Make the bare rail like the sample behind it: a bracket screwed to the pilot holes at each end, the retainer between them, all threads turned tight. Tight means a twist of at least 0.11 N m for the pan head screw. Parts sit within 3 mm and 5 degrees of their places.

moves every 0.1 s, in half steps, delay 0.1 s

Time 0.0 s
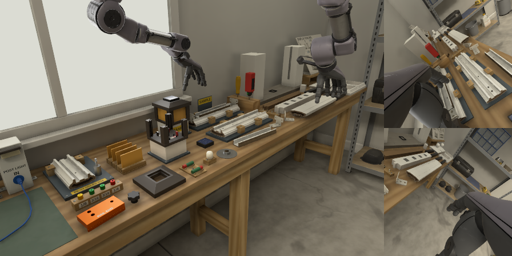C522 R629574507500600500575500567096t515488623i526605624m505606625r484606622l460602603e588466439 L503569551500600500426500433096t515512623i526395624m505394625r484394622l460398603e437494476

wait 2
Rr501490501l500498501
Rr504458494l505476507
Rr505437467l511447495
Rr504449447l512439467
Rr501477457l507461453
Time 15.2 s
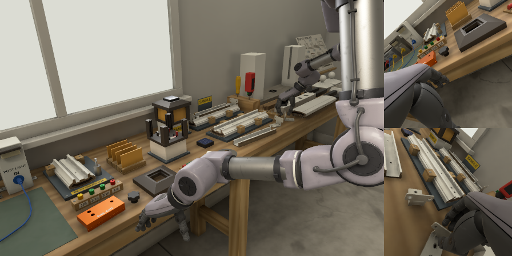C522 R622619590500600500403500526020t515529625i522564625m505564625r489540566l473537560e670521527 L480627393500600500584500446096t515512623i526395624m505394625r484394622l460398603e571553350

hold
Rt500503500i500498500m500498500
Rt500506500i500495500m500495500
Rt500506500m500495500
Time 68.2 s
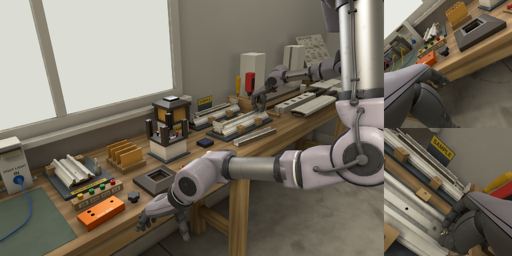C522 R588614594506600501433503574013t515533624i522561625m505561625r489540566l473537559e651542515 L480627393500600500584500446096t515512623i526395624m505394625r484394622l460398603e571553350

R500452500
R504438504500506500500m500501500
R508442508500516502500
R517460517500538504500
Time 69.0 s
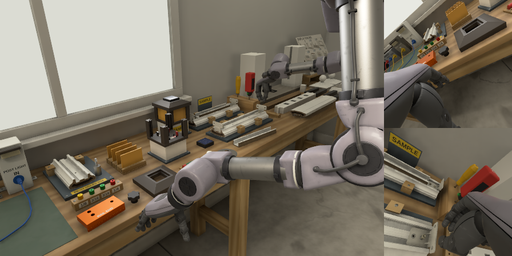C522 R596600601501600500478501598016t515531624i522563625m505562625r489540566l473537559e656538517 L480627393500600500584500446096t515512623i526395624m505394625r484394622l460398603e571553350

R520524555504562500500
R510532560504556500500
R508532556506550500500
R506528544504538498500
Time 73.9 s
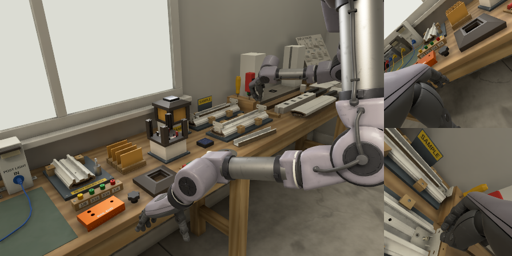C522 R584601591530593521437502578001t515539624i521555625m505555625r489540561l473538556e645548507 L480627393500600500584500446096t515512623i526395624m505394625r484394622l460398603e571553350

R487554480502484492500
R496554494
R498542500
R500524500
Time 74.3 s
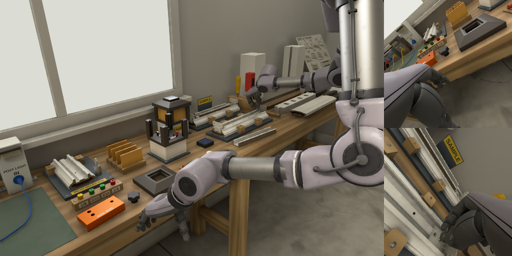C522 R583611589531592523434504575001t515539624i521555625m505555625r489540561l473538556e640551503 L480627393500600500584500446096t515512623i526395624m505394625r484394622l460398603e571553350

hold
R500500500
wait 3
R500502500
R500506502
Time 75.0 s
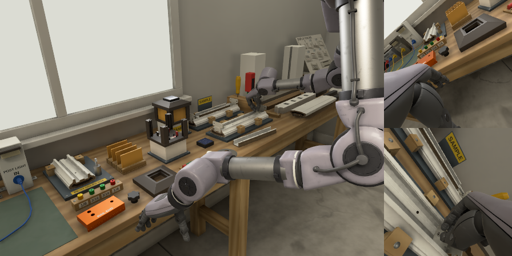C522 R583612589531592523434503575001t515539624i521555625m505555625r489540561l473538556e640551503 L480627393500600500584500446096t515512623i526395624m505394625r484394622l460398603e571553350

R500510502
R500510500
R500506500
R500504500
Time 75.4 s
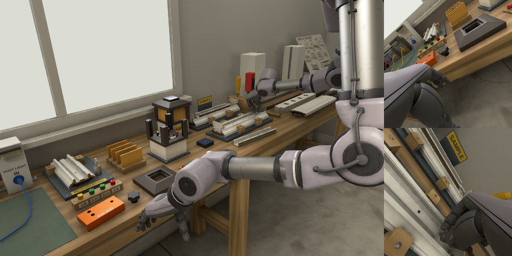C522 R583613589531592523434503575001t515539624i521555625m505555625r489540561l473538556e639551503 L480627393500600500584500446096t515512623i526395624m505394625r484394622l460398603e571553350

R500504500500500502500
R500500500500500500500
R502500500
hold
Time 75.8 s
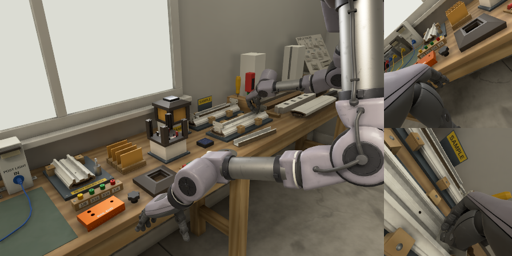C522 R583614590531592523434503575001t515539624i521555625m505555625r489540561l473538556e639551503 L480628393500600500584500446096t515512623i526395624m505394625r484394622l460398603e571553350

Rt501503499r500501499l500501499
hold
hold
hold
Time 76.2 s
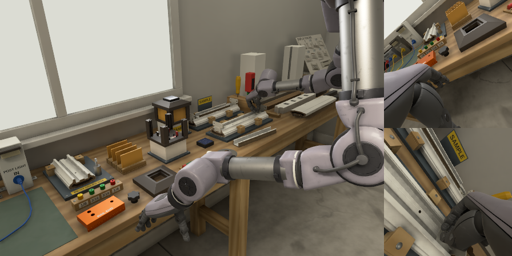C522 R583614590531592523434503575001t515538624i521555625m505555625r488541560l473539555e639551503 L480627393500600500584500446096t515512623i526395624m505394625r484394622l460398603e571553350

R500502500496500504500
R500504500492498510500
R504502504487498517500
R508498506481500521500
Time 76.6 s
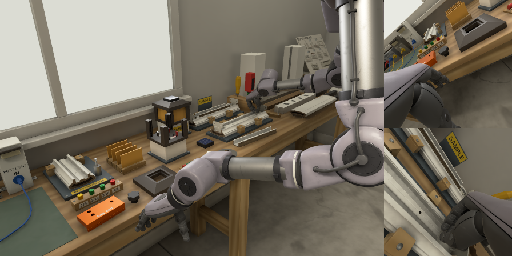C522 R583614589524595518433503575001t516538624i521555625m505554625r488541560l473539555e641550505 L480627393500600500584500446096t515512623i526395624m505394625r484394622l460398603e571553350

R500500500500500500500
hold
hold
hold
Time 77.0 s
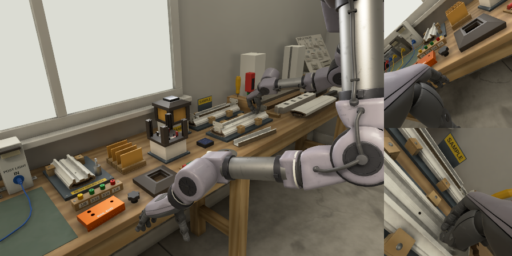C522 R583614589524595518433503575001t516538624i521555625m505554625r488541560l473539555e641550505 L480627393500600500584500446096t515512623i526395624m505394625r484394622l460398603e571553350

hold
hold
Ri500499500
Rt500502500m500499500
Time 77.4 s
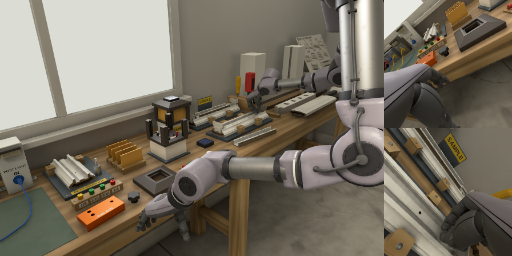C522 R583614589524595518433503575001t516538624i521555625m505554625r488541560l473539555e641550505 L480627393500600500584500446096t515512623i526395624m505394625r484394622l460398603e571553350

Rt500499500i500499500m500501500
Ri500500499
Ri500501500
Rt500499500i500502500m500501500
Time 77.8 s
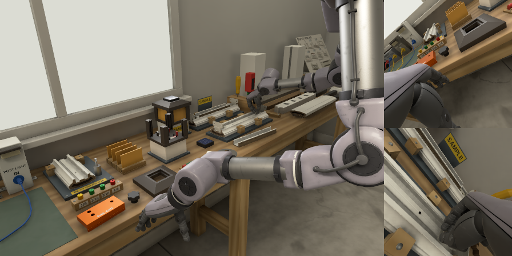C522 R583614589524595518433503575004t515537624i521556625m505556625r488541560l473539555e641550505 L480627393500600500584500446096t515512623i526395624m505394625r484394622l460398603e571553350

Rt500498500i500502500m500502500
Rt500496500i500504500m500505500
Rt500497500r500500501l500500501
Rr500499503l500499502
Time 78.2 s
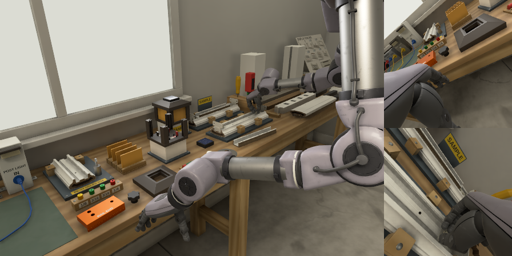C522 R583614589524595518433503575010t515534624i522559625m505560625r488541560l473539555e641550505 L480627393500600500584500446096t515512623i526395624m505394625r484394622l460398603e571553350

Rr500499504l500499503
Ri500501500r500499504l500499503
hold
Rr500500502
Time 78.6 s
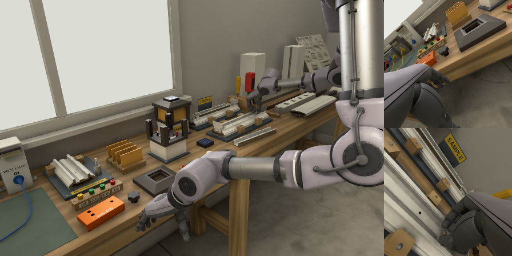C522 R583614589524595518433503575012t515533624i522561625m505561625r489540566l473538559e641550505 L480627393500600500584500446096t515512623i526395624m505394625r484394622l460398603e571553350

Rl500500501
hold
Rt500504500i500496500m500496500
Rt500505500i500495500m500495500
Ri500495500m500495500
Rt500505500i499495500m500495500
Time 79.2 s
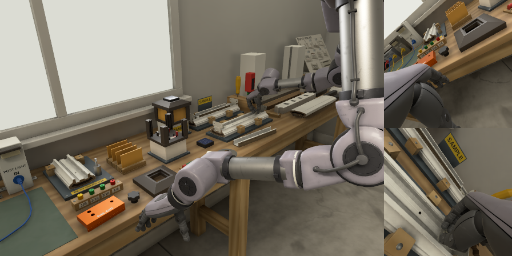C522 R583614589524595518433503575004t515537624i521557625m505556625r489540566l473538559e641550505 L480627393500600500584500446096t515512623i526395624m505394625r484394622l460398603e571553350

Rt500503500i500495500m500497500
Rt500501499i500499499m500499499
Rt500505498i500499499m500498498r500500498l500500499
Rr500500497l500500498
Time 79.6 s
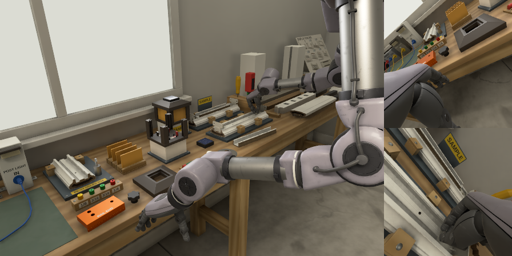C522 R583614589524595518433503575001t515538624i521555625m505555625r489540565l473538559e641550505 L480627393500600500584500446096t515512623i526395624m505394625r484394622l460398603e571553350

Rt500506499i500498500l500500497
Rt500505499m500497500r500500497
hold
Rm500496499r500501498l500501498
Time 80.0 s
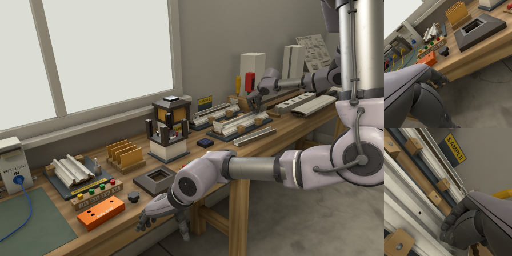C522 R583614590524595518433503575001t515539625i521554626m505555626r489540562l473538556e641550505 L480627393500600500584500446096t515512623i526395624m505394625r484394622l460398603e571553350

hold
R502498502496500504500
R502496502488500512500
R506496504483502519500
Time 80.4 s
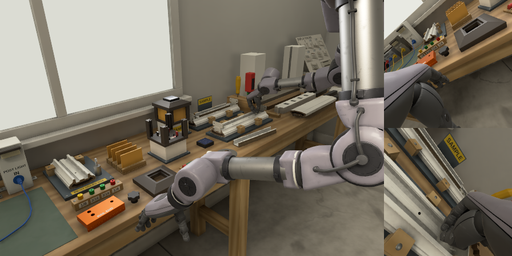C522 R583614589520597514433503574000t515539625i521554626m505555626r489541561l473539555e643549506 L480627393500600500584500446096t515512623i526395624m505394625r484394622l460398603e571553350

R510498508479502523500
R510500508479500521500
R508500506483500519500
R504500502490500512500
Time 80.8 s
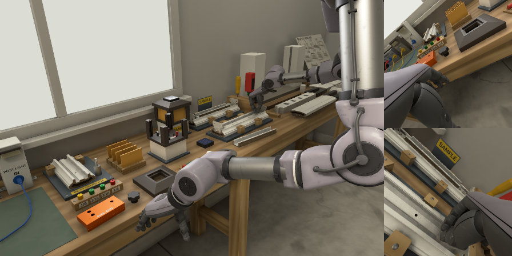C522 R584614591505600500433503574000t515539625i521554626m505554626r489541561l473539555e649544512 L480627393500600500584500446096t515512623i526395624m505394625r484394622l460398603e571553350

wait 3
Rt500502499m500499499
Rt500499500i500501500m500501500
hold
Rt500499500i500501500
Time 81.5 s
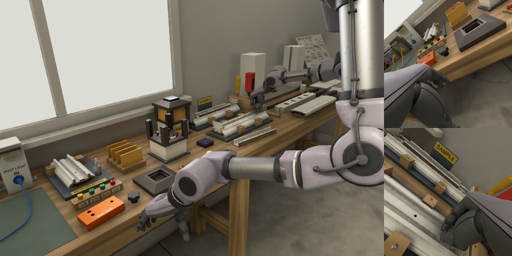C522 R584614590504600499433503574003t515537625i521555625m505556626r489541561l473539555e650543513 L481628393500600500584500446096t515512623i526395624m505394625r484394622l460398603e571553350

Rt500499500i500502500m500501500
Rt500498500i500502500m500502500
Rt500495500i501506500m500506500r500500501
Rm500506499r500499503l500499502
Rt500497500m500504499r500499504l500499504
Rm500501500
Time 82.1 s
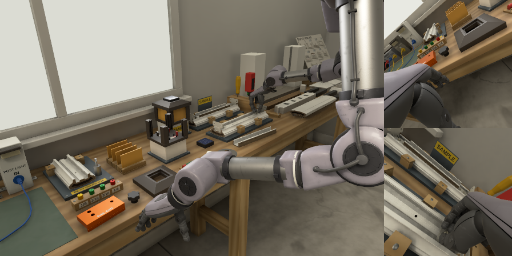C522 R584614590504600499433503574013t515533625i522560625m505562625r489540563l473538556e650544513 L480627393500600500584500446096t515512623i526395624m505394625r484394622l460398603e571553350

Rm500499500r500500502
Rl500500501
Rr500500501l500500501
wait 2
R498486502
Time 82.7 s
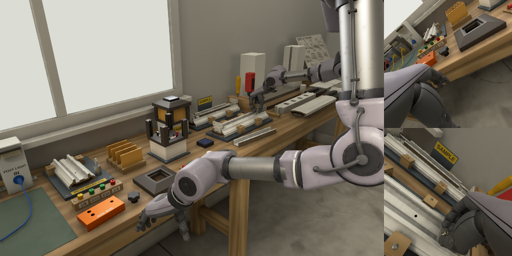C522 R584614590504600499433503574013t515533625i522561625m505561625r489540566l473538559e650544513 L480627393500600500584500446096t515512623i526395624m505394625r484394622l460398603e571553350

R496466504
R494444508
R494430508
R492432508
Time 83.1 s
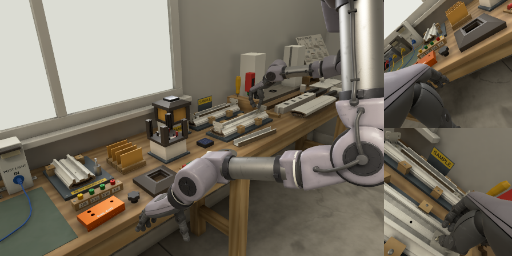C522 R583603592504600499433503574013t515533625i522561625m505561625r489540566l473538559e654540516 L480627393500600500584500446096t515512623i526395624m505394625r484394622l460398603e571553350

R494450506498500500500
R496470502
hold
R500498500
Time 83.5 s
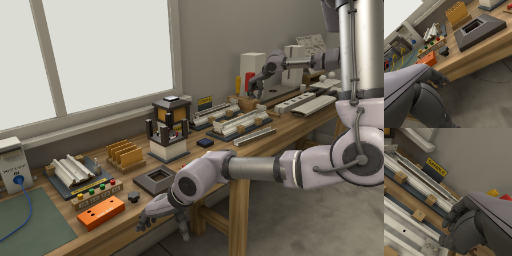C522 R582596592504600499433503574013t515533625i522561625m505561625r489540566l473538559e657536520 L480627393500600500584500446096t515512623i526395624m505394625r484394622l460398603e571553350

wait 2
Rt500498500i500503501
Rt500488502i501515503m500508502r500499506l500499502
Rt500472502i503529502m500519503r500504530l501497516
Rt500465500i503534499m500533502r499526550l498513540
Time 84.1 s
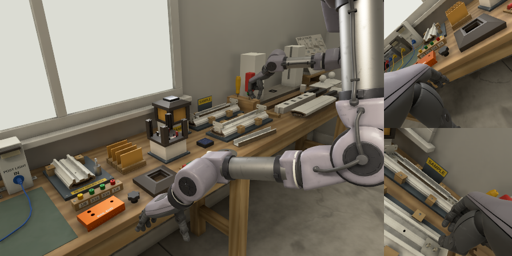C522 R582596592504600499433503574027t515526626i522570628m505566626r489539570l473537561e656536520 L480627393500600500584500446096t515512623i526395624m505394625r484394622l460398603e571553350

Rt500467496i503529496m500534499r495562547l491547546
Rt500480496m500523498r495562525l486567525
Ri501508498m500514497r497536505l489551503
Rr499514498l495523493
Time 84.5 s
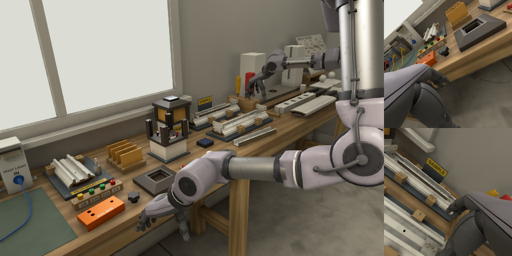C522 R582596592504600498433503574096t515490623i526604625m505602626r485598623l463589608e656536520 L480627393500600500584500446096t515512623i526395624m505394625r484394622l460398603e571553350

Rr499506499l499506497
Rm500501500
Rr500502500
hold
